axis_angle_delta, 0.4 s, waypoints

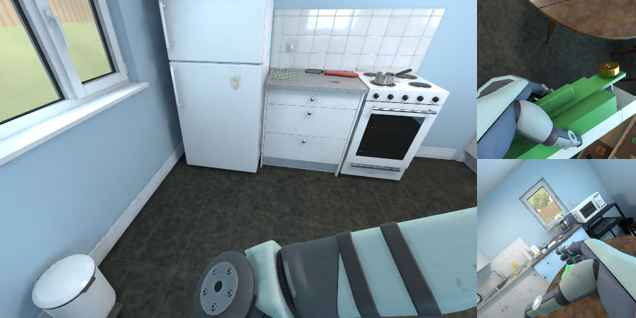R 587 -72 1238, 76 65 2, 65 -76 -1, 81, tips 13 -10 103, 18 89 104, 3 89 106, -11 90 102. L 304 -202 960, -16 -88 -44, -35 -36 86, 62, tips 12 -4 106, 17 -79 106, 3 -76 105, -11 -76 102. Base. Head 86 35. Camera 61 86 1417, 6 82 -57, 100 -7 0

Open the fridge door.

right position: 0.0 0.1 0.0; gripper: 8.0; thumb: 0.0 0.0 0.0; index: 0.0 0.0 0.0; middle: 0.0 0.0 0.0; ring: 0.0 0.0 0.0
left position: 0.0 4.1 -15.2; rotation: -0.02 0.01 -1.00 8.2; gripper: 4.7; thumb: 0.3 -3.5 -0.5; index: 0.0 1.4 0.1; middle: 0.1 1.4 -0.2; ring: 0.0 0.8 0.0
base: 0.0 0.0 0.0
head: -0.1 0.0
